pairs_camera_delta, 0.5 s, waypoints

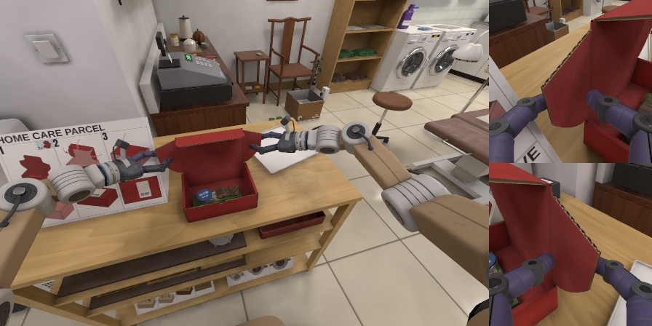R 40 -72 681, -85 -2 52, 42 -62 66, 30, tips 0 -24 146, 0 23 147. L -260 -17 623, 54 -28 80, 82 39 -42, 30, tips 0 23 146, 0 -23 146. Base. Camera 583, 0 -73 -68

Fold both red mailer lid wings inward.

R: position x=-1 y=+1 z=+0 rotation rx=-0.1 ry=+0.4 rz=+0.3 grip=-9 thumb thumb_x=+0 thumb_y=+6 thumb_z=+0 index index_x=+0 index_y=-5 index_z=+0 | L: position x=+0 y=+0 z=+0 grip=-8 thumb thumb_x=+0 thumb_y=-5 thumb_z=+0 index index_x=+0 index_y=+5 index_z=+0 | base forward=+0 left=+0 turn_left=+0.0
